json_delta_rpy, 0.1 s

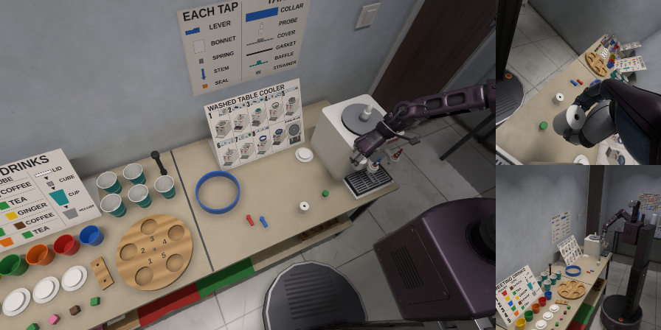R 419 -90 254, 0 0 -100, -31 95 0, 29, tips 13 18 104, 20 60 105, 5 59 105, -9 36 47, -18 35 43. Base. Camera 5 386 988, 52 -11 -85, -16 -99 2

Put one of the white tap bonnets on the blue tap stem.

{"arm": {"position": {"x": 2.8, "y": -21.7, "z": 14.1}, "rotation": {"roll": 0.1, "pitch": 0.2, "yaw": 4.3}, "grip": 0.17}}
